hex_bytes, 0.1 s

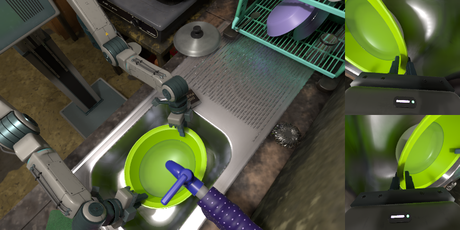R -165 739 29, 47 84 26, 43 -48 77, 13. L -17 743 279, 9 92 -37, 37 32 87, 18. Camera 1593, -7 90 43, 100 8 0

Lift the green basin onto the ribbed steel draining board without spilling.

7D48A175C7EB7F6821FFC7B47EF72880F7F9820FFF
